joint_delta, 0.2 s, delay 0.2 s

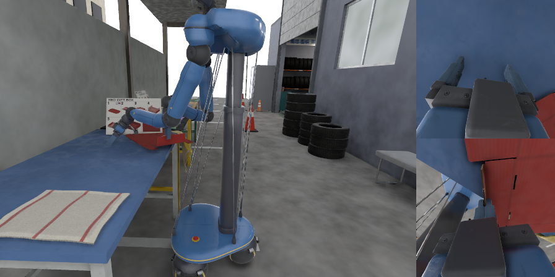R joints -36 -13 129 1 -115 -8, 285 -60 866, 0 2 -100, 71 -70 -1, 5. L joints -31 21 75 -22 -67 40, 629 -21 839, 59 6 -81, 11 -99 1, 94. Torso joints 681. Base. Camera 9 1308 1232, 1 -97 -26, -100 -2 3

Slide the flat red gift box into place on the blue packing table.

R500501500502499491495 B500500500
